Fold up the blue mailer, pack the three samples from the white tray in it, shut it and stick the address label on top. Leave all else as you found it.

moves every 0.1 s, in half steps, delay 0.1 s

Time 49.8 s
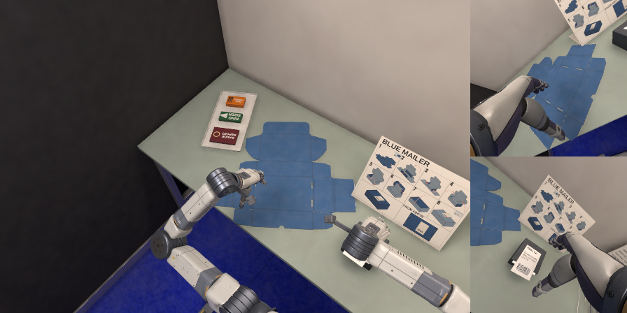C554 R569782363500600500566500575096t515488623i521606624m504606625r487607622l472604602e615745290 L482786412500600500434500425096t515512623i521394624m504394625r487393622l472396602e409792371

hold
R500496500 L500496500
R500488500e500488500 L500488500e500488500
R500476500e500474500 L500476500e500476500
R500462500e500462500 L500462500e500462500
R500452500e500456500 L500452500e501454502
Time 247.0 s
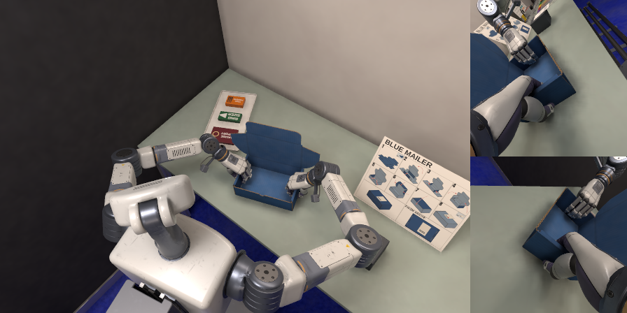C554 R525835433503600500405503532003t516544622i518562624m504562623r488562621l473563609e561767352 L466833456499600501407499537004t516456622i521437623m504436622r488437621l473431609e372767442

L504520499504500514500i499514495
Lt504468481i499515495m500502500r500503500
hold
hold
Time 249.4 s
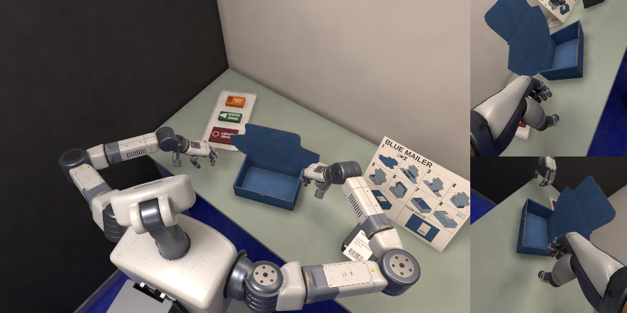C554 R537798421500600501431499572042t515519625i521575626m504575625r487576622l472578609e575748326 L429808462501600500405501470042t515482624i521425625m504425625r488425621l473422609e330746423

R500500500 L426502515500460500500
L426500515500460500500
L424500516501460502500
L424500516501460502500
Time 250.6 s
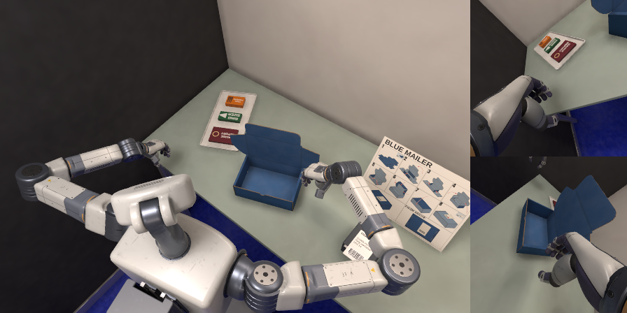C554 R537798421500600500431500572042t515519625i521575626m504575625r487576622l472578609e575748326 L384809471501600501460501409042t515482624i521425625m504425625r488425621l473422609e313730399

L423502514499460503500
L424502516499460503500
L423500517500460500500
L424500516500460500500
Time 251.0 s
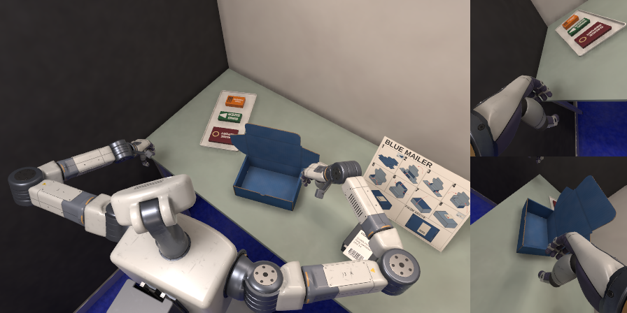C554 R537798421500600500431500572042t515519625i521575626m504575625r487576622l472578609e575748326 L371809474500600501483501401042t515482624i521425625m504425625r488425621l473422609e312728396

L424502516500460500500
L424502516501460502500
L423500517501458502500
L424500516500460500500
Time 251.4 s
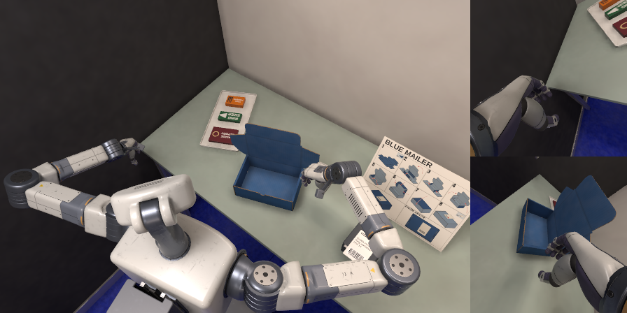C554 R537798421500600500431500572042t515519625i521575626m504575625r487576622l472578609e575748326 L353809478500600501514501401042t515482624i521425625m504425625r488425621l473422609e311726393

L424500516500460500500
L428502514500462500500e499508498
L453502509501474502500
hold
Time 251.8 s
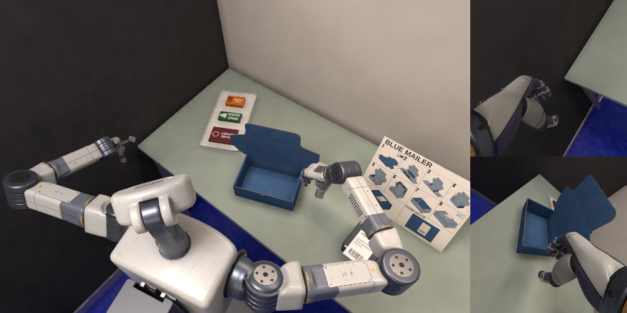C554 R537798421500600500431500572042t515519625i521575626m504575625r487576622l472578609e575748326 L339809481500600501540501408042t515482624i521425625m504425625r488425621l473422609e310726392

hold
hold
hold
hold
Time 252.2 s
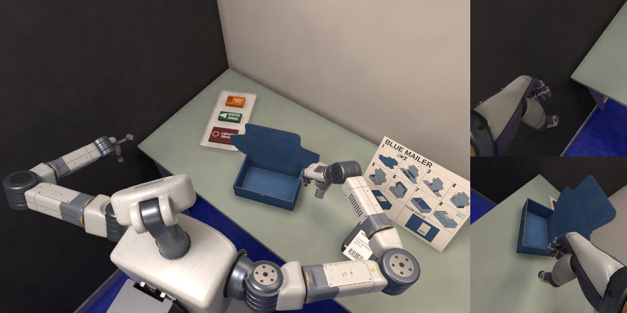C554 R537798421500600500431500572042t515519625i521575626m504575625r487576622l472578609e575748326 L338809481499600501542501409042t515482624i521425625m504425625r488425621l473422609e310727392

R499498498
R499498496499502498500 L500498500
R501498494
hold
hold
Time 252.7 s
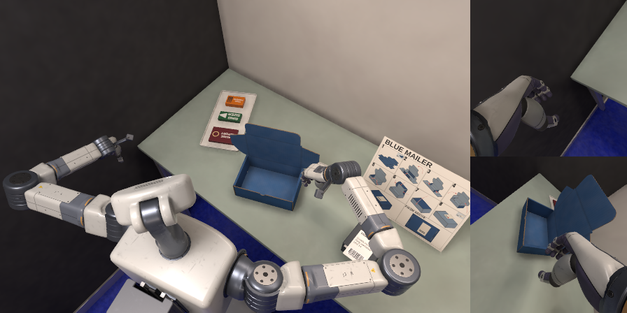C554 R537798420501600500431501573042t515519625i521575626m504575625r487576622l472578609e575747325 L338809481499600501542501409042t515482624i521425625m504425625r488425621l473422609e310727392

hold
B500500499
B501501492
B501504480
B501507466
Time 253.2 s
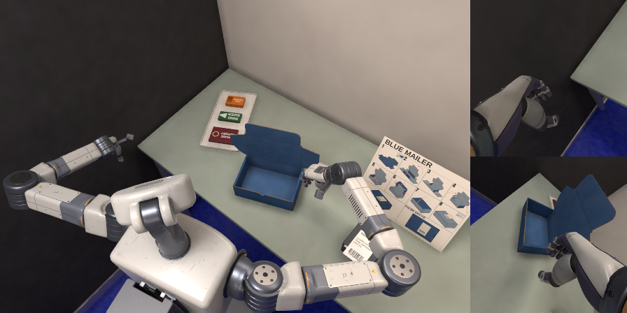C554 R538798419501600500432501574042t515519625i521575626m504575625r487576622l472578609e575747322 L340809483499600501541502409042t515482624i521425625m504425625r488425621l473422609e311726395

B502509454
B503510444
R501500502 B503512436
L502500499 B502514429
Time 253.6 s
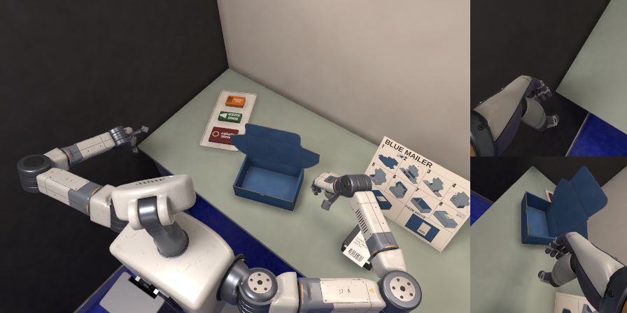C554 R547798406501600500444501583042t515519625i521575626m504575625r487576622l472578609e569747303 L360809497500600501527501404042t515482624i521425625m504425625r488425621l473422609e321727416

B501516424
B500516422
B499516420
B499516422
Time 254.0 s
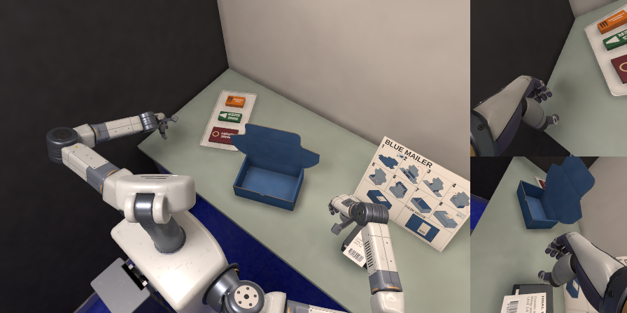C554 R556798386501600500460500592042t515519625i521575626m504575625r487576622l472578609e559747284 L390809511500600501508501400042t515482624i521425625m504425625r488425621l473422609e333726437

B498515426
B497513432
B497511441
L497498499500500500500 B497509452
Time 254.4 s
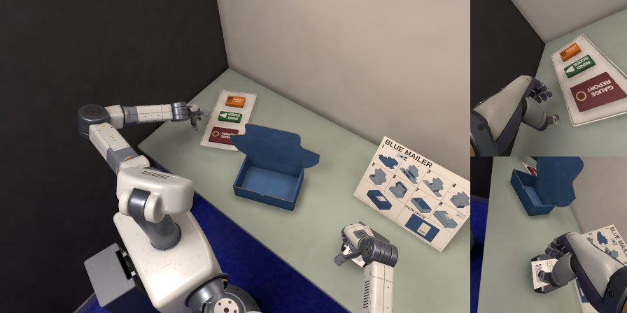C554 R560798358501600500484500599042t515519625i521575626m504575625r487576622l472578609e537747256 L428809519500600501484501401042t515482624i521425625m504425625r488425621l473422609e358727462

B498507462
B499505474
B499502487
hold
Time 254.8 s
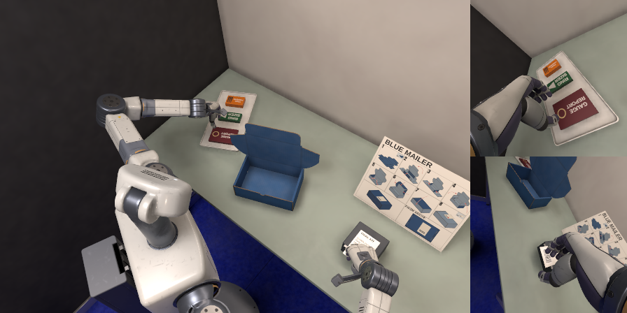C554 R559798346500600500493500600042t515519625i521575626m504575625r487576622l472578609e528747248 L444809519500600501475501403042t515482624i521425625m504425625r488425621l473422609e366726468

hold
hold
hold
hold
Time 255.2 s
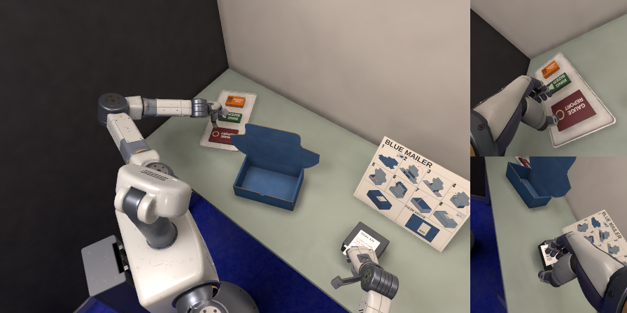C554 R559798345500600500493500600042t515519625i521575626m504575625r487576622l472578609e528747248 L444809519500600501475501403042t515482624i521425625m504425625r488425621l473422609e366726468

hold
hold
R500506500e500506500 L500506500e500506500
R500522500e500522500 L500522500e500520500
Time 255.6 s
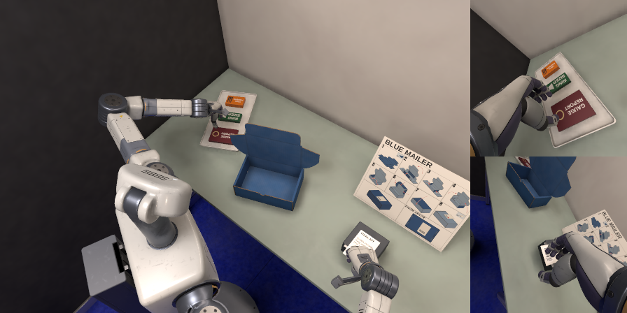C554 R559798345500600499493501600042t515519625i521575626m504575625r487576622l472578609e528748248 L444809519500600501474501403042t515482624i521425625m504425625r488425621l473422609e366727468

R500540500e500538500 L500540500e500538500
R500552500e500548500 L500550500e501548502
R500554500e500550500 L500554500e504548502
R500550500e500548500 L500550500e501548502
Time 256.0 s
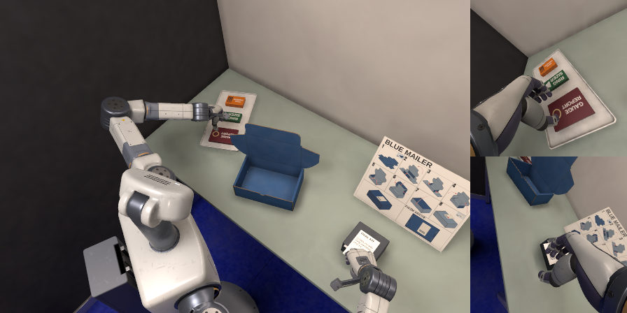C554 R559806345500600499493501600042t515519625i521575626m504575625r487576622l472578609e528756248 L444817519500600501475501403042t515482624i521425625m504425625r488425621l473422609e367735468

R500540500e500542500 L500540500e499546498
R500522500e500530500 L502522499e496532498
L500508500
hold
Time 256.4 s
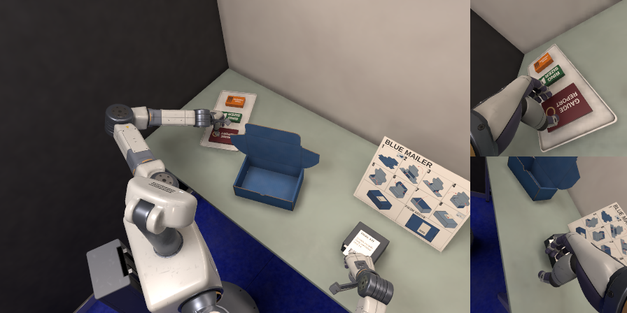C554 R559813345500600499493501600042t515519625i521575626m504575625r487576622l472578609e528762248 L444824519500600501474501403042t515482624i521425625m504425625r488425621l473422609e366741468

hold
hold
hold
hold
Lt500505501i500494502m500497501r500502499
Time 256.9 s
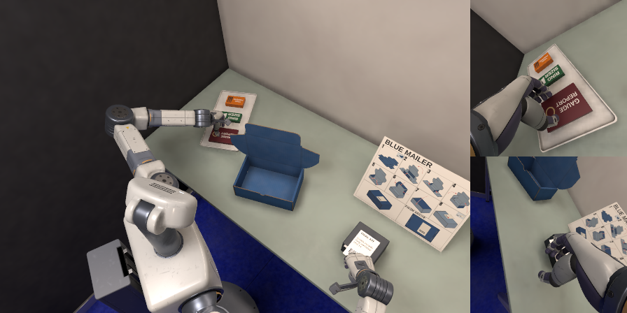C554 R559813345500600499494501600042t515519625i521575626m504575625r487576622l472578609e528762248 L444824519500600501474501403042t515482624i521425625m504425625r488425621l473422609e366741468

Lt500515502i501486502m500488502r500516492l501510499
Lt500524500i502477500m501478501r501532473l504528489
Lt500524497i502478497m502474499r502531456l506538467
Li502485497m502481499r502517457l504526455
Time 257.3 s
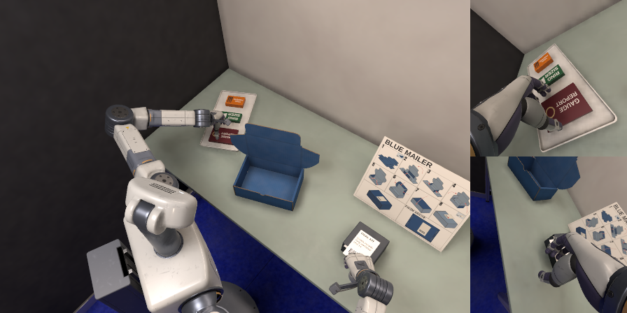C554 R559813345500600499494501600042t515519625i521575626m504575625r487576622l472578609e528762248 L444824519500600501474501403087t515505625i523401626m505403627r489457593l478452595e366741468

Li501493498m501490499r500504477l501509468
Lr500499490l500500487
Lr500499496l501500498
Ll501500498
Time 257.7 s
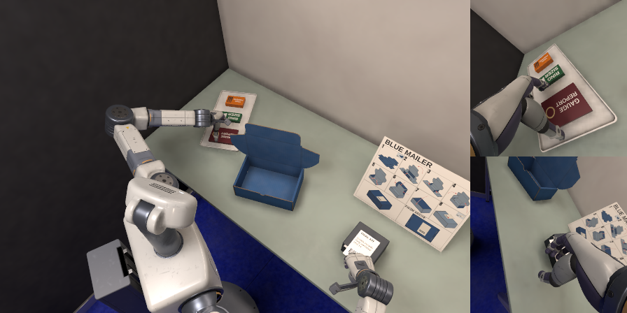C554 R559813345500600499494501600042t515519625i521575626m504575625r487576622l472578609e528762248 L444824519500600501474501403096t515512623i524394624m506394626r489460568l478462563e366741468

Rt500499500i500501500m500501500
Rt500494501i501507501m500504501r500497499 Ll500500498
Rt500484501i502517502m501513502r501482490l502488498
Rt500476499i502525499m501523501r502468471l505470487 Ll500500499
Rt500476497i502522497m502525499r502469457l507463465 Ll500499499
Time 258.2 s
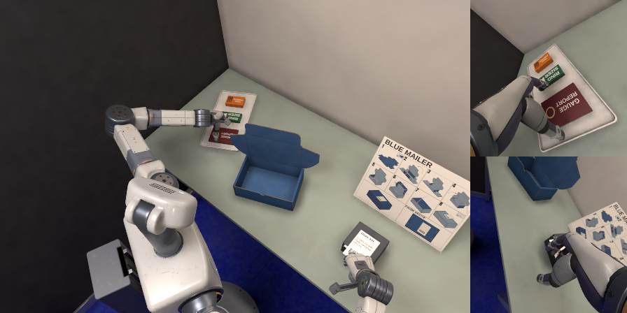C554 R559813345500600499494501600072t515504626i522593627m505588627r488555609l475563606e528762248 L444824519500600501474501403096t515512623i524394624m506393626r490460566l479462561e366741468

Rm502518498r502485458l504476457
Rm501509499l501492467
Rl500500485
Rr500500497
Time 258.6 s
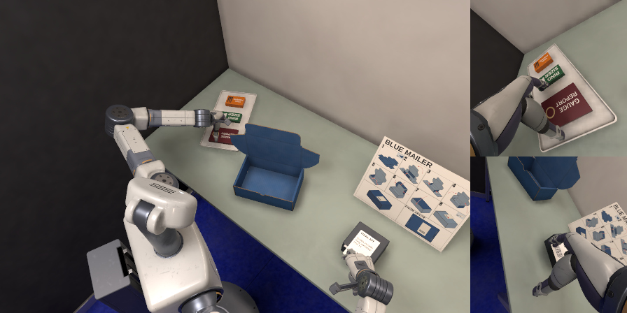C554 R559813345500600500494501600096t515488623i524605624m506606625r490540568l478538563e528762248 L444824519500600501474501403096t515512623i524394624m506393626r490460566l478461560e366741468

hold
Rl500501499
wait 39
Rt500508502i500494501m500495500 L512522500i500501500m500501499
Rt500518502i500484501m500488500 L521542499500502500500
Ri500485501m500488500 L519556500m500501500
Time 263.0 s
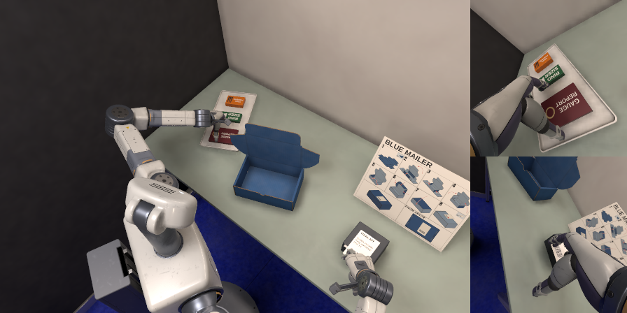C554 R559813345500600500494500600095t515492624i524601625m506603625r490540566l478539560e528762248 L446826519500600501474501403096t515512623i524397625m506394625r490460566l478461560e369743470

Rt500512500i500488500m500488500 L508552502
Rt500510500i500488500m500488500 L500534500
Rt500512500i500488500m500488500
Rt500512500i500488500m500488500 L500500500
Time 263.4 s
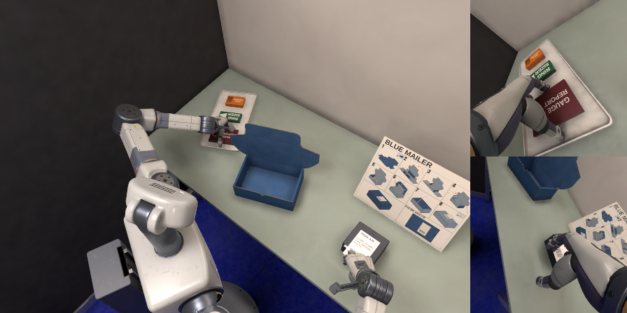C554 R559813345500600499494501600060t515510625i524582625m506587625r490540566l478539560e528762248 L447835519500600501474501404096t515512623i523399626m506395625r490460566l478461560e372745472

Rt500510500i500488500m500488500
Rt500509500i500495500m500488500
Rt500502500i500495500m500493500 Lt500498501i500498499m500501500
Rt500504500i500497500m500495500 Lt500484502i500508500m500512500
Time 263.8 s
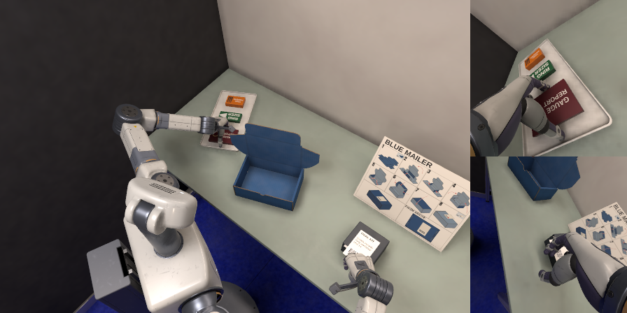C554 R559813345500600499494501600034t515523625i524571626m506572625r490540566l478539560e528762248 L448835519500600501474501404096t515512623i523400626m506395625r490460566l478461560e372745472

Rt501505499i500497499m500498499 Li500508499
Rt502519495i499491498m500491497r500501498l500500498 Lm500512500
Rt501507498i500496499m500496499r500500499l500500499 Lt500504500i500494499m500501500
Rt501514496i499492498m500493498r500500498l501500498 Lt501495501i500501501m500503500r500500499l501500499
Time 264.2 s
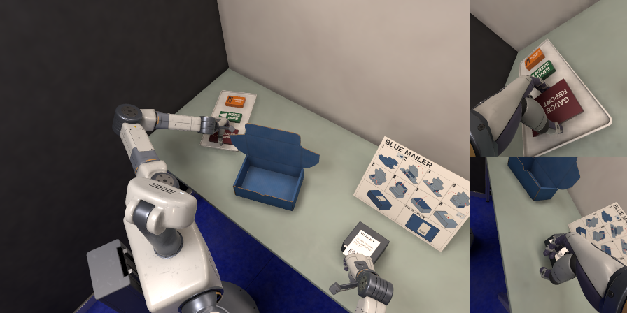C554 R559813345500600499494501600015t516534622i523564624m506565624r490540565l478539559e528762248 L448835519500600501474501404082t515502624i523405625m506405625r490460566l478461560e372745472

Rt499491503i501505502m500504502r500500501l501500501 Lt501486501i500505501m500505500r500500497l501500497
Rt499490503i501505502 Lt501479501i500510501m500508500
Lt500482501r500500497l501500497
Li500508501m500510500r500500497l501500497
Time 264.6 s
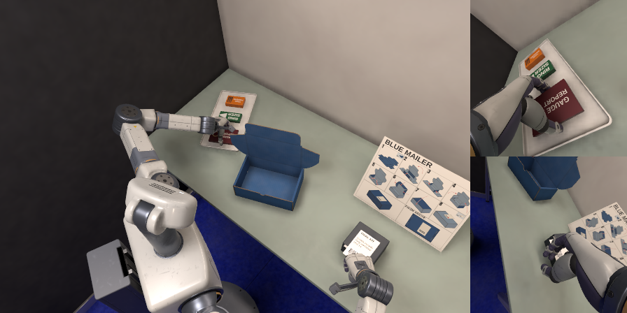C554 R559813345500600500494501600020t515531624i524566626m506566625r490540565l479539559e528762248 L447835519500600501474501404080t515500625i524405626m506405625r490460564l479461558e372745472

hold
Lr500500497l500500498
Li499507501l500500498
Lr500499497l500500498
L500494500
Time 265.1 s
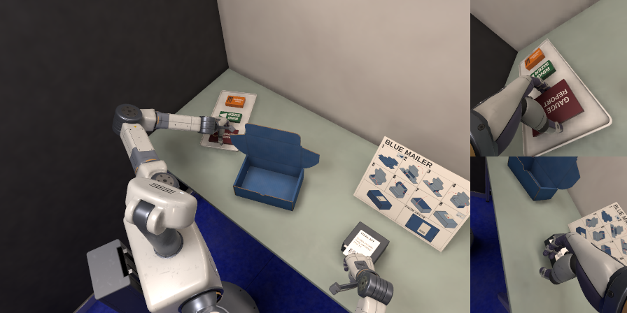C554 R559813345500600499494501600026t515526625i524567626m506568625r490540566l479539559e528762248 L447835519500600501474501404080t515500625i524406626m506406625r490460559l479461554e372745472

L500466500r500499498l500499498
L497436499500502500500
L492416491500510500500
L485420481500520500500r500499499l500499499
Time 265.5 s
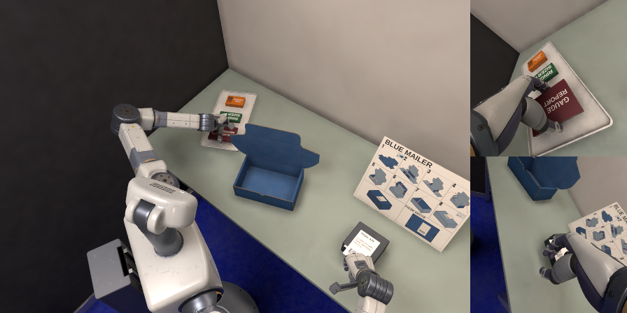C554 R559813346500600499494501600026t515526625i524567626m506568625r490540566l479539559e528762248 L447827519500600501473501404080t515500625i523405626m506406625r490459557l478460552e368742469

L480440473500530500500
L475464469499538498500
L471482466499540498500r499498499l500499500
L470488465500540500500e459470460
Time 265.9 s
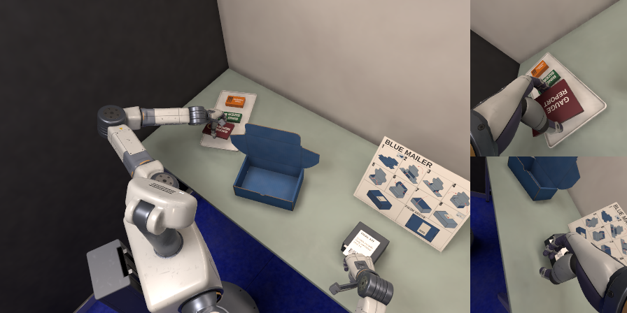C554 R559813345500600500494500600026t515526625i524567626m506568625r490540566l479539559e528763248 L443816514501600501453501412080t515500625i523405626m506406625r490458556l478459551e359735461

L472490464500540500500
L473488465500542500500t499483501
L471488466497542499500
L471490466498540501500
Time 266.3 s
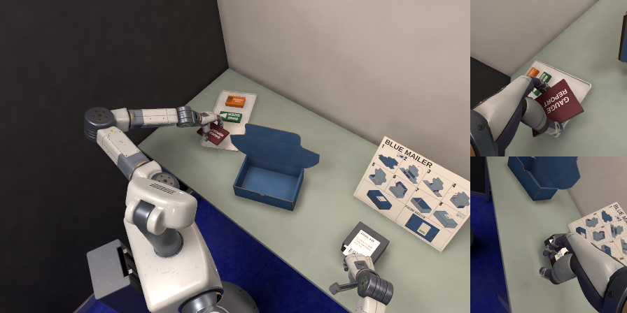C554 R559813345500600500494501600026t515526625i524567626m506568625r490540566l479539559e528763248 L437814506501600501430501429080t515500625i523405626m506405625r490457556l478458551e353727454

L471490466500540500500
L471490466500540500500
L471490466500540500500
L474490464500540500500
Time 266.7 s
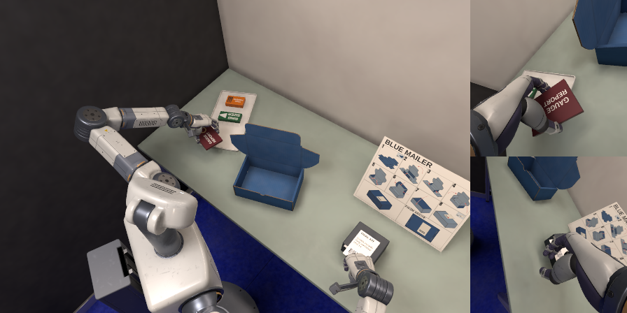C554 R559813345500600500494500600026t515526625i524567626m506568625r490540566l479539559e528763248 L431812500501600501413501450079t514500625i523406626m506405625r490457556l478458551e349724448

L476490463499542498500
L479490464499542498500
L484490460500542500500
L490490459500542500500t501483501
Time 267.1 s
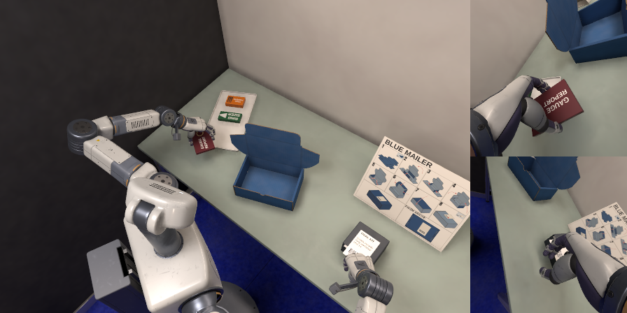C554 R559813345500600500494500600026t515526625i524567626m506568625r490540566l479539559e528763248 L427810493502600501403502476079t514500625i523406626m506405625r490457556l478458551e342733442

L495492456498540501500
L501492454498540501500
L512492452498540501500
L527492447500540500500
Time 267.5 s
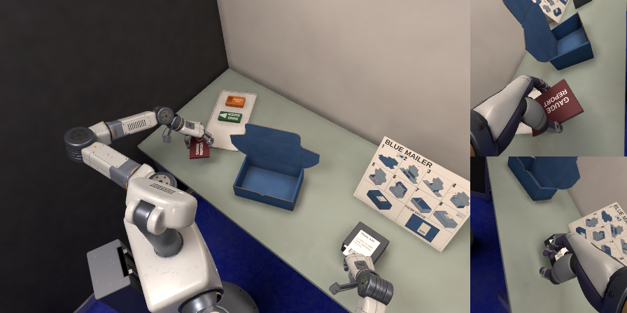C554 R559813345500600499494501600026t515526625i524567626m506568625r490540566l479539559e528763248 L426808483501600500400501504079t514500625i523405626m506405625r490457556l478458551e340737440

L551494438500538500500
L572496434500534500500
L588498438498526501500
L599500443500518500500
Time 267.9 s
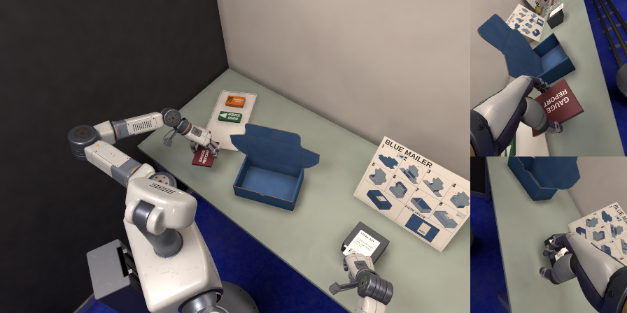C554 R559813345500600499494501600026t515526625i524567626m506568625r490540566l479539559e528763248 L437807471501600500404501529079t515500625i523405626m506405625r490457556l478458551e345738448

L605502449500510500500
L607504452500506500500
L608504456
L609504458
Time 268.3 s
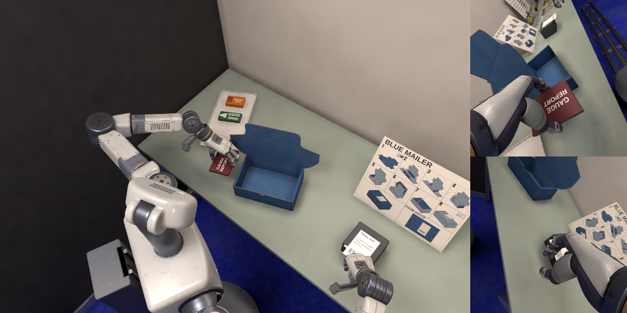C554 R559813345500600499493501600026t515526625i524567626m506568625r490540566l479539559e528763248 L455807462500600500406501535079t515500625i523405626m506405625r490457556l478458551e355739459

L610504457499500498500
L610504457
L609504458
L604510459
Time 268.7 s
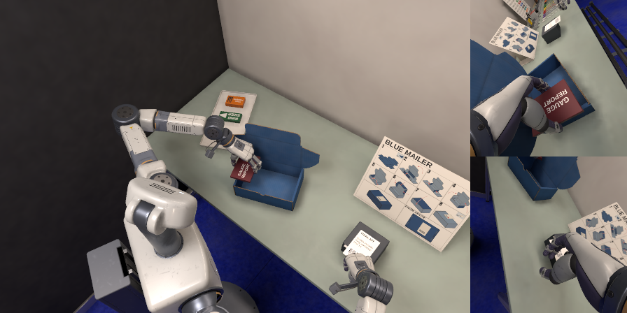C554 R559813345500600499493501600026t515526625i524567626m506568625r490540566l479539559e528763248 L479808453501600499407501536079t515500625i523405626m506405625r490457556l478458551e380749475

L590528466
L567552475
L537574490
L513584498e527516504
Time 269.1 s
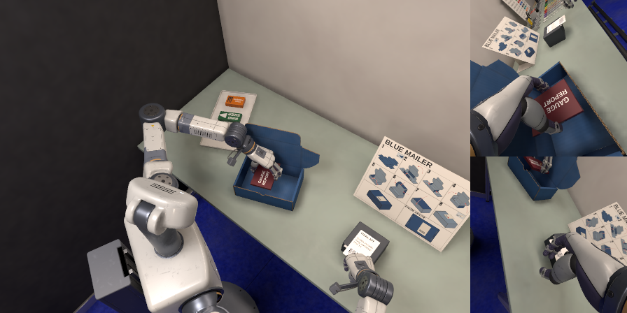C554 R559813345500600499494501600026t515526625i524567626m506568625r490540566l479539559e528763248 L496816446501600499407501536079t515500625i523405626m506405625r490457556l478458551e397757480

L501582504e513514501
L498574504
L498558501
L500538500
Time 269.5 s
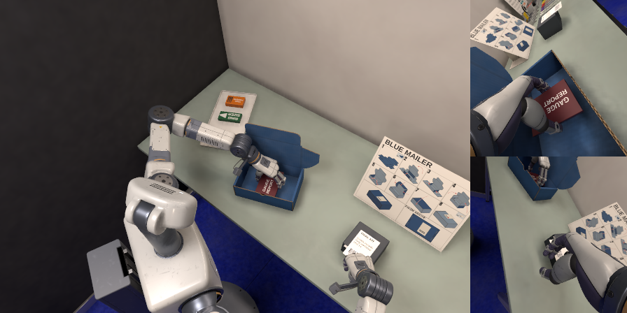C554 R559813345500600499493501600026t515526625i524567626m506568625r490540566l479539559e528763248 L497831447501600499407501536079t515500625i523405626m506405625r490457556l478458551e399760480

L500520500t502483501
hold
hold
hold
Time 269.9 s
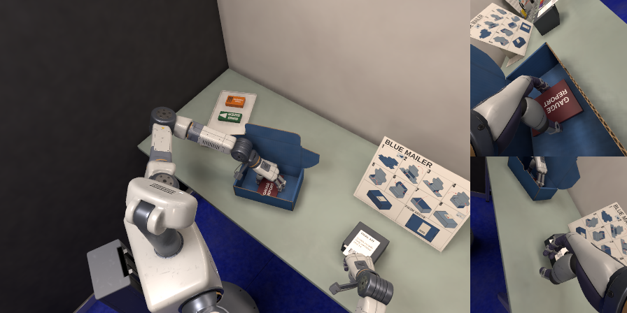C554 R559813345500600499494501600026t515526625i524567626m506568625r490540566l479539559e528763248 L497835447501600499407501536080t515500625i523405626m506405625r490457556l478458551e400761480

Lt501488501i500505501m500507500
Lt500497500i500501500m500502500
Lt500501500i500499500m500499500
Lt500503500i500497500m500497500
Lt500505500i500496500m500493500
Lt500506499i500495500m500492500r500501502l500501501
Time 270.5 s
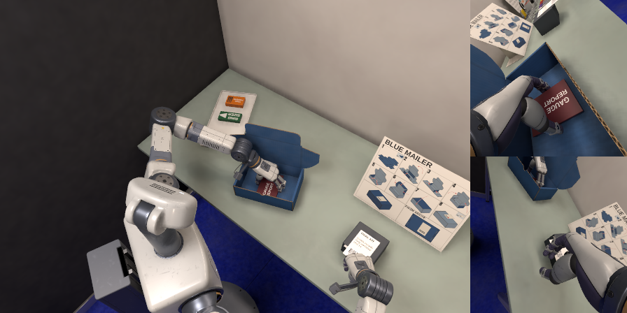C554 R559813345500600499494501600026t515526625i524567626m506568625r490540566l479539559e528763248 L497835447501600499407501535087t515504625i524402626m506402625r490457556l478458551e400761480

Lt500506499r500502506l501502505
Lt500505499m500498500r500502504l501501504
Lt500502500m500501500r500502506l501501505
L500498500t500499500i500499500r500501505l501501504
